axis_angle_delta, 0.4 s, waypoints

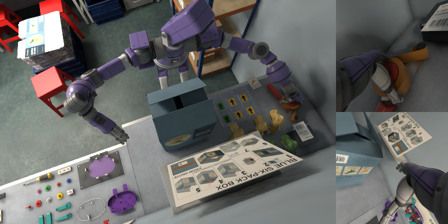R 501 -400 1239, 18 0 -98, 70 71 12, 96, tips 15 -36 106, 21 130 107, 4 130 108, -13 131 104. L 471 706 830, 0 0 -100, -32 -95 0, 96, tips 16 12 121, 21 -110 121, 3 -105 126, -13 -103 122. Base. Camera 790 -134 2097, -35 1 -94, 23 97 -8

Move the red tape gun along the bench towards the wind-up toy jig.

right position: 0.0 0.0 0.0; thumb: 0.0 0.0 0.1; index: 0.0 -0.1 0.1; middle: -0.1 -0.1 0.1; ring: -0.1 0.0 0.0
left position: -0.5 0.0 3.1; rotation: 0.24 -0.40 0.88 0.3; gripper: 9.0; thumb: -0.4 -1.5 0.3; index: -0.1 1.6 0.5; middle: 0.1 1.7 0.1; ring: 0.1 0.5 0.1
